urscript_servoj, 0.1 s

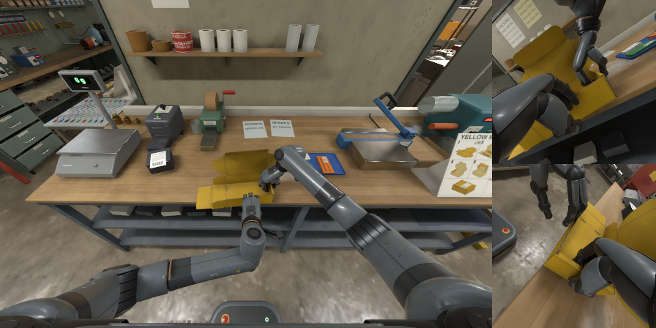R joints 38 25 -34 74 65 -79 -64, 590 -116 894, 4 -15 -99, -6 99 -15, 3, tips 15 40 121, 25 59 122, 6 61 121, -14 63 120. L joints 20 22 -75 95 -43 -74 102, 485 -36 909, 49 -5 -87, -87 -10 -48, 30, tips 17 -23 124, 26 -70 125, 6 -69 125, -15 -69 120. Torso joints 779. Base. Head 0 46. Camera 123 1 1535, 70 0 -71, 0 -100 0
servoj([0.6576, 0.4377, -0.5890, 1.2839, 1.1414, -1.3711, -1.1197]) # right
rq_move(246) # right
set_thumb([0.015, 0.040, 0.121]) # right
set_index([0.025, 0.059, 0.122]) # right
set_middle([0.006, 0.061, 0.121]) # right
set_ring([-0.014, 0.063, 0.120]) # right
servoj([0.3539, 0.3919, -1.3104, 1.6584, -0.7433, -1.2830, 1.7733]) # left
rq_move(176) # left
set_thumb([0.017, -0.023, 0.124]) # left
set_index([0.026, -0.070, 0.125]) # left
set_middle([0.006, -0.069, 0.125]) # left
set_ring([-0.015, -0.069, 0.120]) # left
set_torso([0.779])
set_base([0.000, 0.000, 0.0000])
set_head([0.0010, 0.7996])

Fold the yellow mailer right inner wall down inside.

servoj([0.6711, 0.4167, -0.6049, 1.2057, 1.1425, -1.3504, -1.1553]) # right
rq_move(254) # right
set_thumb([0.022, 0.071, 0.104]) # right
set_index([0.023, 0.042, 0.116]) # right
set_middle([0.006, 0.058, 0.120]) # right
set_ring([-0.014, 0.062, 0.119]) # right
servoj([0.3544, 0.3916, -1.3096, 1.6570, -0.7439, -1.2833, 1.7736]) # left
rq_move(175) # left
set_thumb([0.017, -0.023, 0.123]) # left
set_middle([0.006, -0.070, 0.125]) # left
set_ring([-0.015, -0.071, 0.121]) # left
set_torso([0.777])
set_base([0.000, 0.000, 0.0002])
